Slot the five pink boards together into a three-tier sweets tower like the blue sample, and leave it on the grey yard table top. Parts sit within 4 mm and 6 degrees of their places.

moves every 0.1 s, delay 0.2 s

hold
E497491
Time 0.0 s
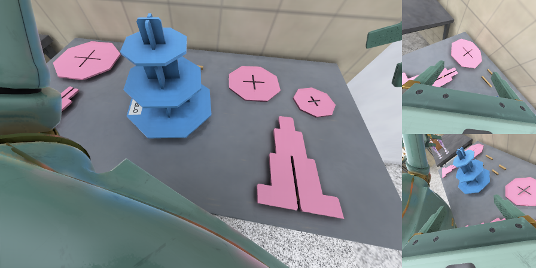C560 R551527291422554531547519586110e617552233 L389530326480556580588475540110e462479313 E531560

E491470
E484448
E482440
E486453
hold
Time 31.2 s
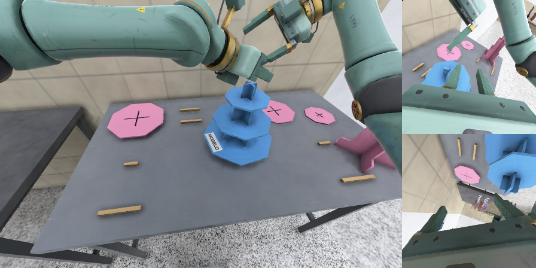C545 R535534370420560508529549418109e582536302 L537540339579547540549490414036e424513300 E500546

B505550520
B504544517
B503536514
B503527512
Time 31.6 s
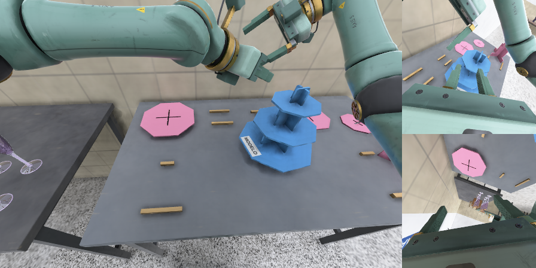C545 R535534370420560508529549418109e579536303 L537540339579547540549490414036e422514300 E500546

B502520508
B501511504
hold
hold
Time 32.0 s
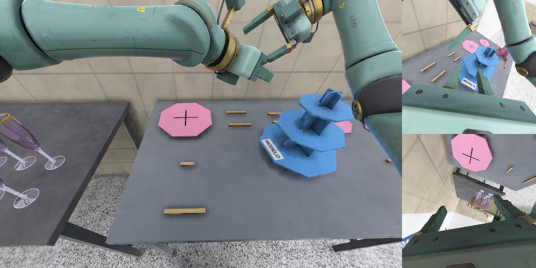C545 R535534370420560508529549418109e582536302 L537540339579547540549490414036e425513300 E500546

hold
hold
hold
R496504500502497495460 L491510507496498501500
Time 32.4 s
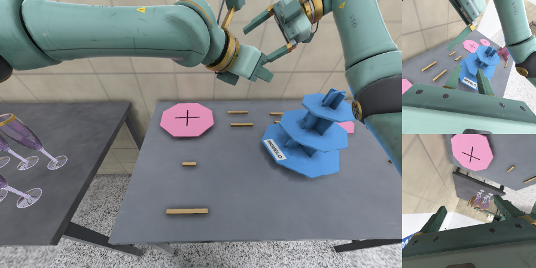C545 R535534370420560508529549418109e582536303 L537540339579547540550490414036e424514300 E500546

R492509501504494489460 L482522517492494503500
R486516502507491484460 L472534531491489504500
R485522503509489481467 L466539540493484504500
R487527505511488480500 L462542544494482504500
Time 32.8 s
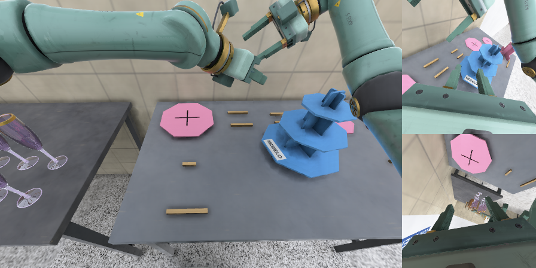C545 R534536370424565506536549421069e579534303 L534544343577551540553486416036e422515300 E500546

R488529506512488480500 L460540545495481504500
R490533507512488480500 L456539544495480505500
R492535509512487481500 L452537541495480506500
R494537510513487482500 L448536538495481507500e495507500
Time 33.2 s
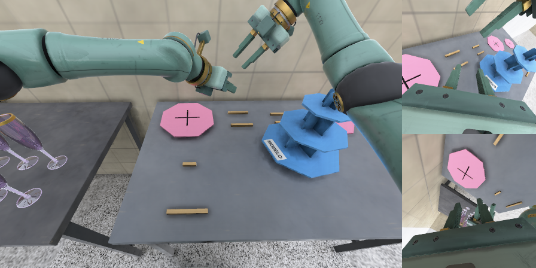C545 R528548373446584506564546438036e569533305 L517563363560560553574482436036e419523302 E500546

R495538511513487482500 L445534535494481507500
R497539513514487482500 L443533531493482508500
R497540514514486482500 L440532526492483508500
R499542515513486483500 L438530522491483508500
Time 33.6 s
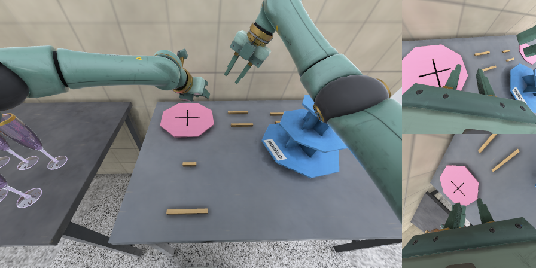C545 R526562377465593513583537457036e565538306 L498577376542568560589485456036e418526302 E500546

R499544516513487483500 L436530517490484508500
R500548516514487483500 L435529511489485507500e493507499
R499550516513487484500 L434529506488486507500
R499548514511488487500 L439526502488487506500
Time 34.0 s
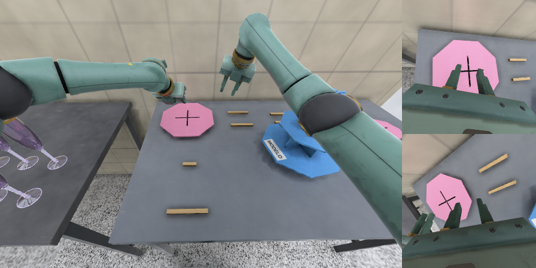C545 R525582384487595527597517484036e561550305 L469592387517581557598492483036e414531302 E500546

R498542511508490491500 L447523499488489505500
R499532507505494495500 L461517497491492504500
R499520504503497497500 L475510497494496503500
R500510501502499499500 L488505497497498502500
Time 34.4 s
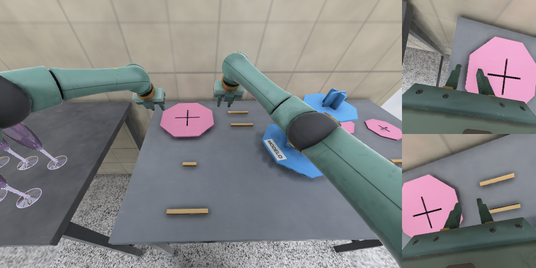C545 R524600389498592538600501502036e558558304 L445602387502590544600498501036e412536301 E500546

hold
hold
hold
R497512498500500500500 L503510502
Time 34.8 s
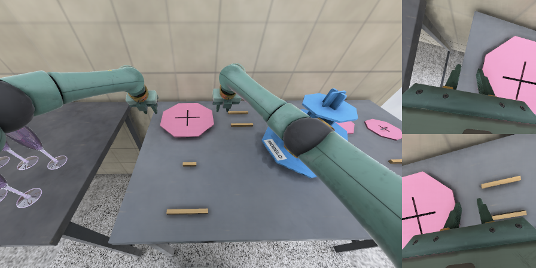C545 R524604390499591540600500504036e558560304 L441605387499592540600500504036e411536301 E500546

R495523497 L505522503
R496527498 L505526502e510513504
R498520500 L503520501e507508502
R496511499 L504511499
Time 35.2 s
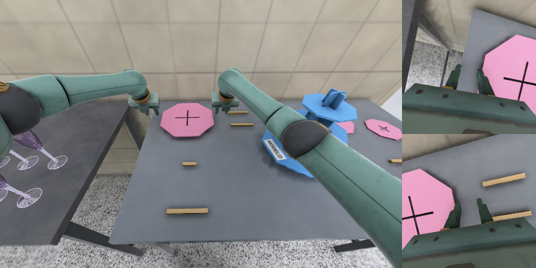C545 R523609389499592540600500504036e557562303 L442609388499592540600500503036e413539302 E500546

R493503499 L506503499
R492500499 L507499500
R493499499 L507499500
L505500499
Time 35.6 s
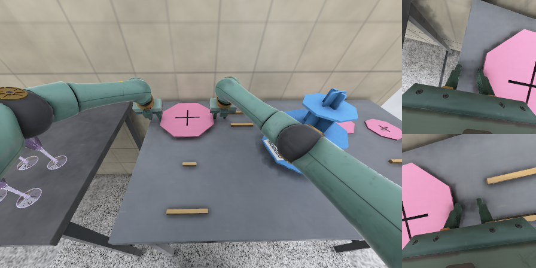C545 R521615389498592540600500504036e555563302 L444615388499592540600500504036e416542303 E500546

L505500499
L505500499500500499500
hold
R495499499
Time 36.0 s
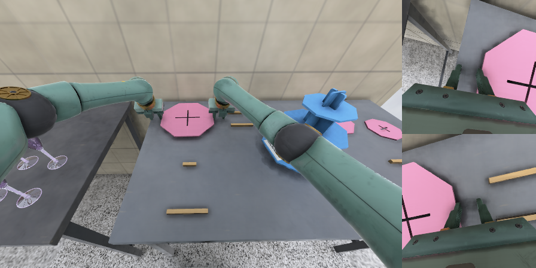C545 R520615389500592540600499503036e554563303 L444614388498591540600501504035e417542303 E500546

R494499499 L506500500
R493498498 L507498500
R493490498 L509491499
R493480497 L511481497
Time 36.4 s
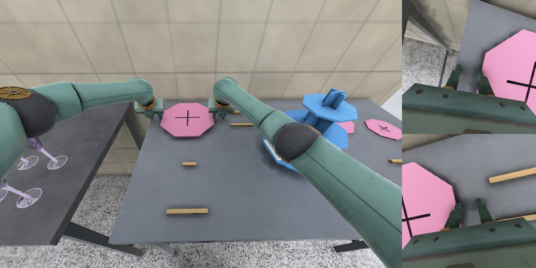C545 R520615389500592540600499503035e553563303 L444614388497591540600501505035e417542303 E500546

R496464493501499501500 L515467494501501498500
R500455490e521492503 L519458490501501497500
R502449488502499501500e523489503 L522453490502502496500
R503449487 L522452489
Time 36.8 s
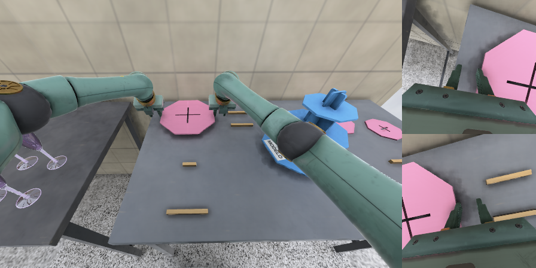C545 R522606388502591541600497503034e559561303 L446606387496591541600502505034e415535302 E500546

R504449486502499501500 L523454488501502495500e496472494
R505450486 L524454488501502495500e499472494
R506449486501499501500 L525454488501502495500
R507450485502499501500 L526455487501502495500
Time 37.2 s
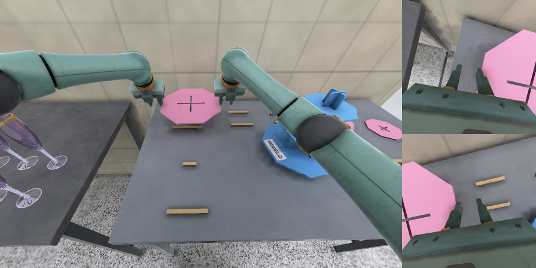C545 R526588384504590543600495502034e566557304 L451590384498590543600500504034e413526300 E500546

R508451484502499501500 L527456486502502495500
R509451482502500500500 L529456485502502495500
R511452481502500500500 L531458484502502494500
R513454481503499500500 L533460484502503494500e506477492
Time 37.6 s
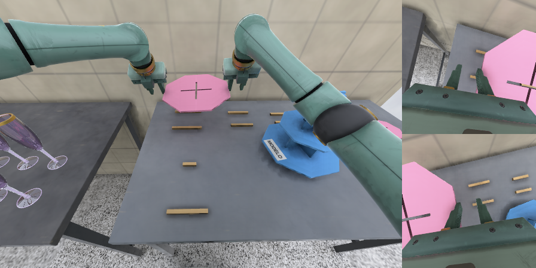C545 R534566378507589545600492501034e574548304 L458570379502589546600497503034e412514297 E500546

R515457480503499500500 L535462482502503494500e508478493
R517458477503500499500 L537465481503503494500
R518463475503500499500 L539471479503503493500
R518468476504499499500e530473487 L539476480503504493500
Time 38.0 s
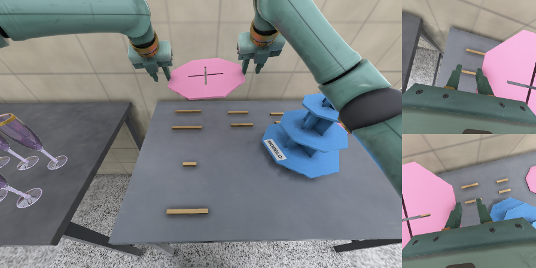C545 R543548371512586549599488498034e583538302 L468556373506587549600493501033e414506294 E500546

R513479480503499500500e525479488 L535482481502503494500
R505488485502499501500 L529488486501503495500
R496496491 L520493491
hold
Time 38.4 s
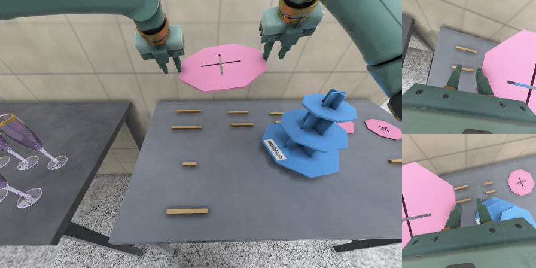C545 R553537363517583553598483496033e594530297 L478548367510584553599489499033e417501292 E500546

L512497495500502496500
R489500497
hold
hold
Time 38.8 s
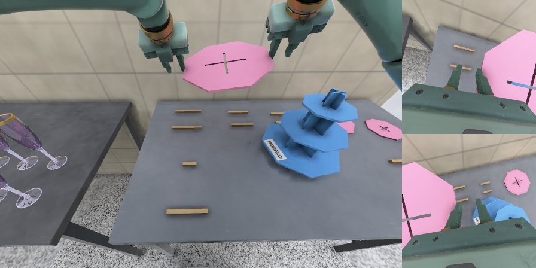C545 R555536362518583553598482495033e595529297 L480547366510584554599488499033e417501292 E500546

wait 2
B500500499
B501499498
B502497496
B503496495
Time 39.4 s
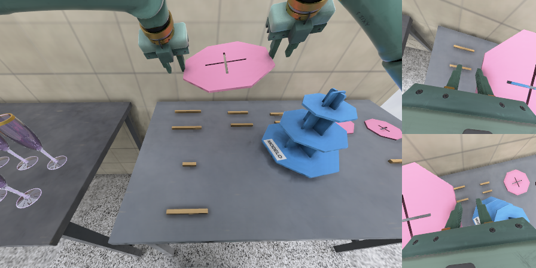C545 R555536362518583553598482495033e595529297 L480547366510584554599488499033e417501292 E500546

B504495493
B505494492
B505493491
B506492490
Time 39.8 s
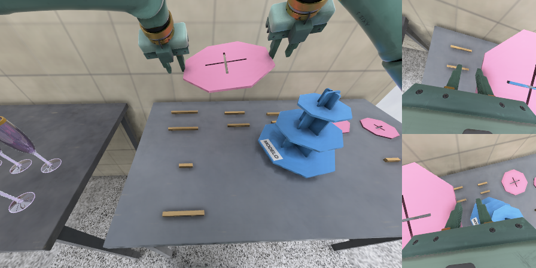C545 R555536362518583553598482495033e595529297 L480547366511584554599488499033e417501292 E500546

B506492489
B506492488
B506491488
L511496496 B507491489
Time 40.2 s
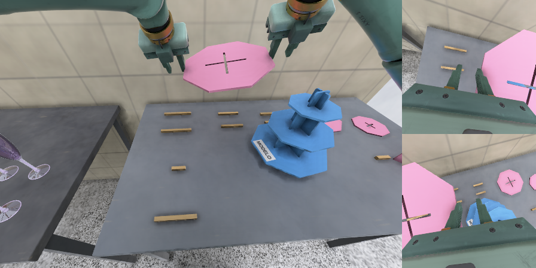C545 R555536362518583553598482495033e595529297 L480547366510584554599488499033e417501292 E500546

B507491489
B506492489
B505492489
B505493490
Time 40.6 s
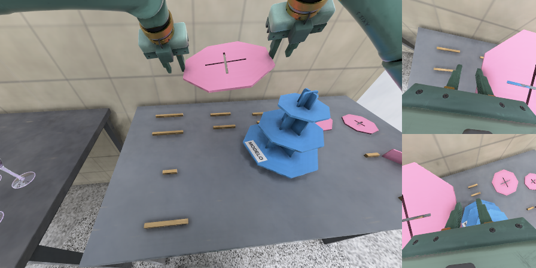C545 R555536362518583553598482495033e595529296 L480547366510584554599488499033e417501292 E500546

B505494492
B504495493
B503496494
B502497496
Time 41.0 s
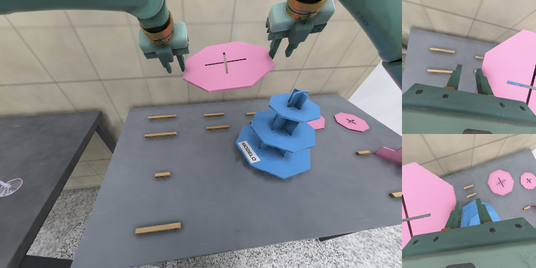C545 R555536362518583553598482495033e595529296 L480547366510584554599488499033e417501292 E500546

hold
B501499499
B501499498
B502498497
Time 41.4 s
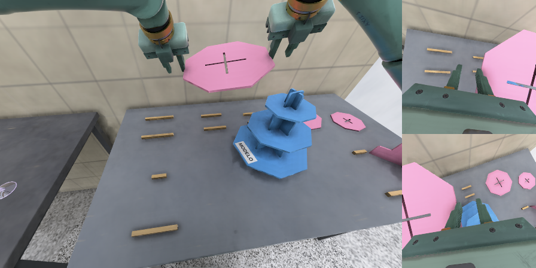C545 R555536362518583553598482495033e595529297 L480547366510584554599488499033e417501292 E500546

B502497496
B503496495
B504495493
B505493491
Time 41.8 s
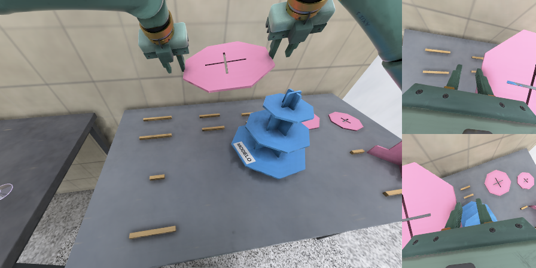C545 R555536362518583553598482495033e594529297 L480547366511584554599488499033e417501292 E500546

B505492490
B506492490
B506492489
B506492489
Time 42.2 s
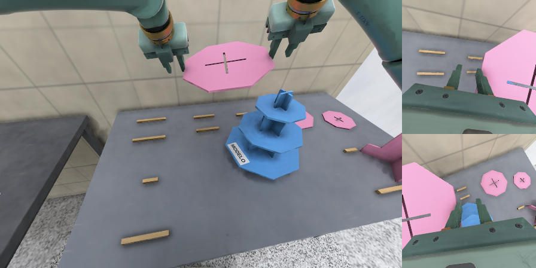C545 R555536362518583553598482495033e594529297 L480547366510584554599488499033e416501291 E500546

B506491488
B507491488
B507492489
B506492490
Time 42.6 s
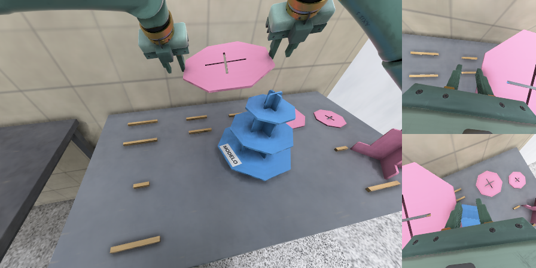C545 R555536362518583553598482495033e594529297 L480547366511584554599488499033e416501291 E500546

B505493490
B505493491
B504494492
B503495494
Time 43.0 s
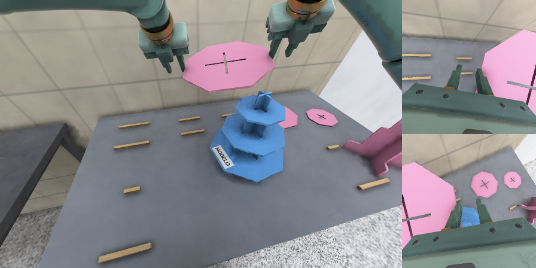C545 R555536362518583553598482495033e595529297 L480547366510584554599488499033e417501292 E500546

B503497495
hold
B501499499
B500499499
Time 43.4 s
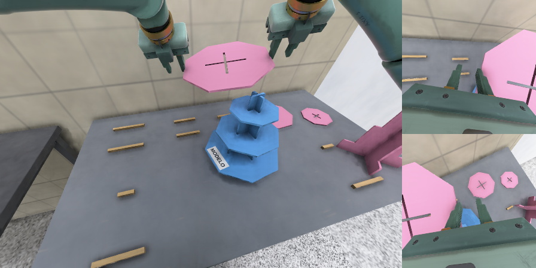C545 R555536362518583553598482495033e595529297 L480547366510584554599488499033e417501292 E500546

B501498498
B502497496
B503496495
B504495493
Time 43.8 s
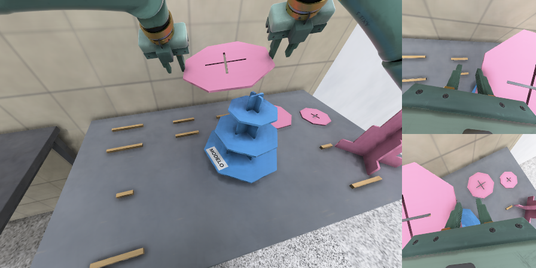C545 R555536362518583553598482495033e595529297 L480547366511584554599488499033e417501292 E500546

B504494492
B505494491
B506493490
B506492489
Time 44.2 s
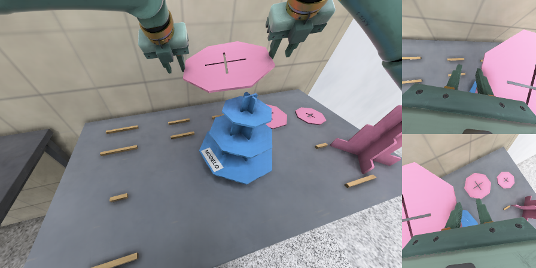C545 R555536362518583553598482495033e595529297 L480547366511584554599488499033e417501292 E500546

B506491489
B506491488
B507491488
B507491488
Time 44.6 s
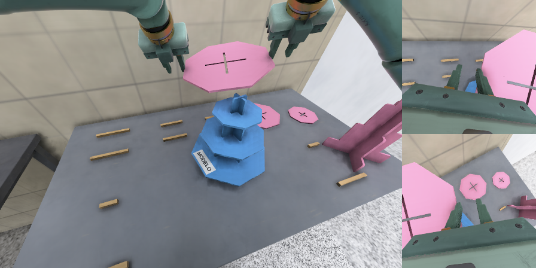C545 R555536362518583553598482495033e595529297 L480547366511584554599488499033e417501292 E500546

B506492489
B505492490
B505493491
B505494492
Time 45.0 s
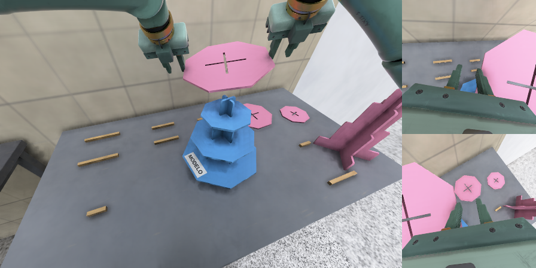C545 R555536362518583553598482495033e595529297 L480547366510584554599488499033e417501292 E500546

B504495493
B503496494
B502497495
hold
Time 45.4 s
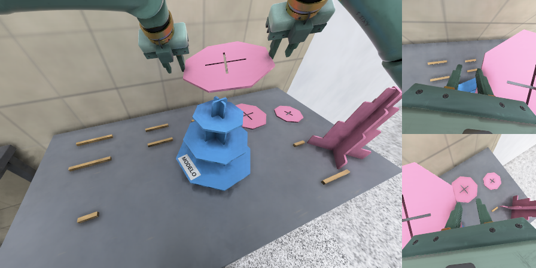C545 R555536362518583553598482495033e595529296 L480547366510584553599488499033e417501292 E500546

B501499499
B501499499
B502498498
B502497496
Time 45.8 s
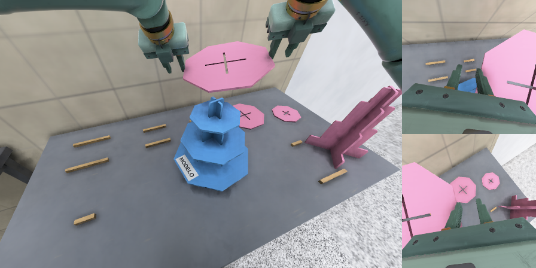C545 R555536362518583553598482495033e595529297 L480547366511584554599488499033e417501292 E500546

B503496494
B504495493
B505493492
B505492490
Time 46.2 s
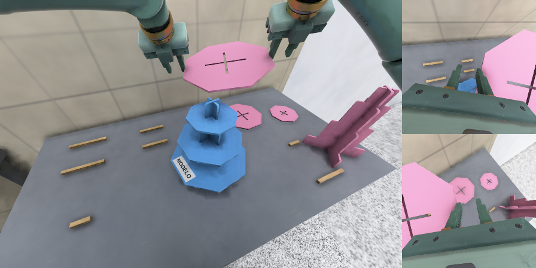C545 R555536362518583553598482495033e595529297 L480547366511584554599488499033e417501292 E500546

B506492489
B506492489
B506492489
B506491488
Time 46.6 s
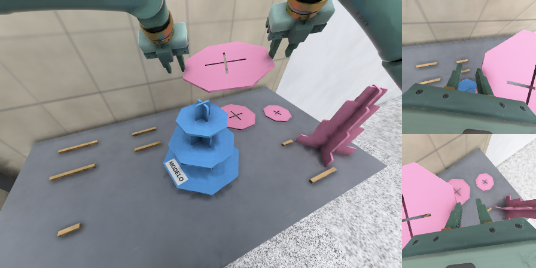C545 R555536362518583553598482495033e595529297 L480547366511584554599488499033e417501292 E500546

B507491488
B507492489
B506492489
B505492490
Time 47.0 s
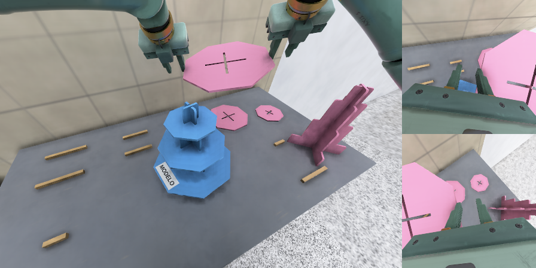C545 R555536362518583553598482495033e594529297 L480547366510584554599488499033e416501292 E500546

B505493491
B504495493
B503496494
B503497495
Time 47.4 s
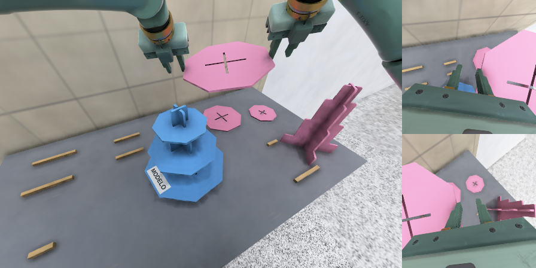C545 R554536362518583553598482495033e594529297 L480547366510584554599488499033e417501292 E500546

B502497497
hold
B500499499
B501499498
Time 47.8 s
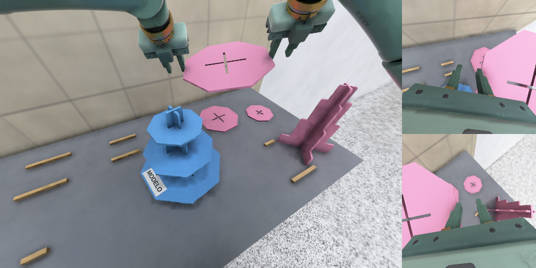C545 R555536362518583553598482495033e594529296 L480547366510584553599488499033e417501292 E500546

B502498496
B503496495
B504495493
B505494492
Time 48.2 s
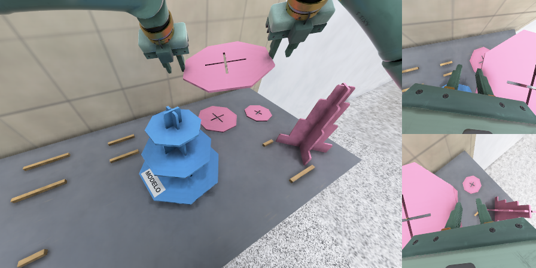C545 R555536362518583553598482495033e595529297 L480547366511584554599488499033e417501292 E500546

B505493491
B505492490
B506492489
B507492488
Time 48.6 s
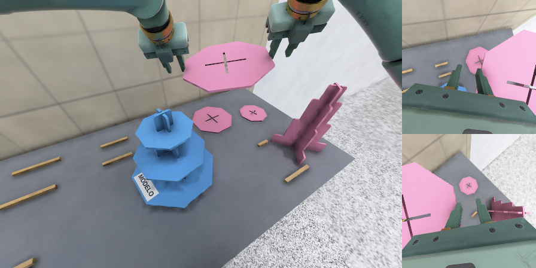C545 R555536362518583553598482495033e595529297 L480547366511584554599488499033e417501292 E500546

B507491488
B506491489
B506492489
B506492489
